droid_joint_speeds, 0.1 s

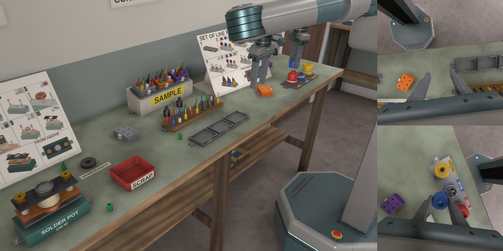R joints 92 33 -120 128 -108 67 -136, 436 -139 86, 0 0 -100, -82 57 0, 49. L joints 76 69 -97 142 71 -82 77, 369 317 129, 0 0 -100, -4 100 0, 62. Torso joints 776. Base. Camera -267 1393 651, 60 -62 -52, -72 -70 0

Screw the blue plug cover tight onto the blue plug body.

[0.05, -0.04, -0.09, 0.27, -0.18, -0.02, -0.52, 0.66, 0.02, 0.00, 0.01, 0.00, 0.03, -0.01, 0.00, 0.52, -0.008, 0.000, 0.000, 0.00]
